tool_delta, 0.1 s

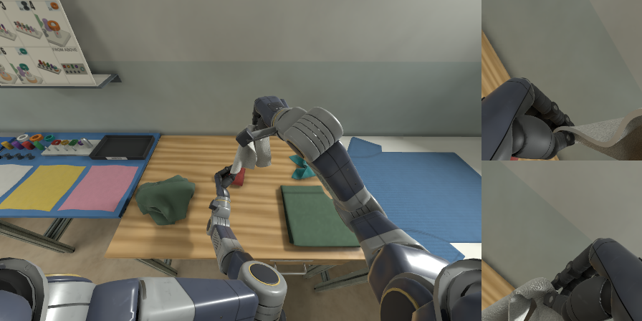R 49 307 404, -13 87 48, -22 -49 84, 0, tips 22 36 125, 21 56 127, 5 45 125, -13 46 122, -28 49 110. L -20 547 440, 69 -20 69, 71 3 -70, 0, tips 15 -40 125, 22 -51 126, 3 -49 126, -13 -47 122, -28 -49 109. Base. Head 0 49. Camera 847, 0 75 66, 100 0 0

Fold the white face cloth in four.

R497497502500501499500t498536482i498473488m500492495l500500500 L506491491493489503500t504462480i497522490m502511494l500499500 B500500500 E500500
